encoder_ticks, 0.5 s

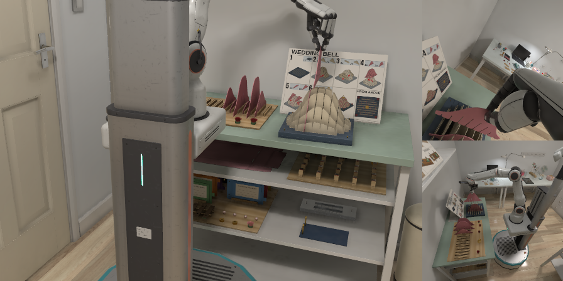R joints 23 14 95 -66 75 70, 555 -361 1091, 1 -8 -100, -10 -99 8, 0, tips 21 57 176, 23 75 178, 9 64 90, -14 61 80, -31 59 72. Torso joints 513. Base. Camera -1278 -541 1372, 89 29 -35, 32 -95 2
2310,2210,3124,1302,2904,2840,0,21,57,176,23,75,178,9,64,90,-14,61,80,-31,59,72,513,0,0,2048

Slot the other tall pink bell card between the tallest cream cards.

2381,2230,3115,1315,2830,2821,0,23,70,172,25,63,174,9,64,90,-15,61,80,-31,59,72,513,0,0,2048
